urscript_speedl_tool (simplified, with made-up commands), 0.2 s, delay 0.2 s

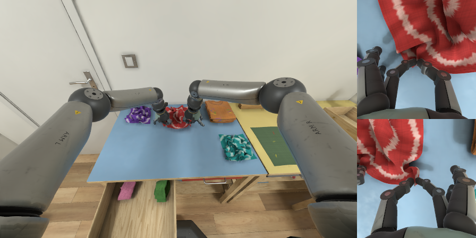R 79 560 559, -1 95 31, 100 0 2, 0, tips 0 -14 146, 23 77 145, 0 4 148, -23 83 144. L -91 608 595, 10 96 26, 94 -1 -35, 0, tips 0 9 145, 23 -78 145, 0 -5 147, -23 -78 144. Base. Camera 1409, 0 69 72, 100 0 0

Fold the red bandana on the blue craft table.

right: speedl(in_tool([0.000, 0.000, 0.000, 0.00, 0.00, 0.00]), a=5)
right: rq_move(255)
right: set_thumb([0.000, 0.000, 0.000])
right: set_index([0.000, 0.000, 0.000])
right: set_middle([0.000, 0.000, 0.000])
right: set_ring([0.000, 0.000, 0.000])
left: speedl(in_tool([0.013, 0.003, -0.068, 0.02, 0.00, -0.12]), a=5)
left: rq_move(255)
left: set_thumb([0.000, 0.047, 0.038])
left: set_index([0.000, 0.008, 0.003])
left: set_middle([0.000, -0.058, 0.066])
left: set_ring([0.000, 0.006, 0.003])
set_base([0.000, 0.000, 0.00])
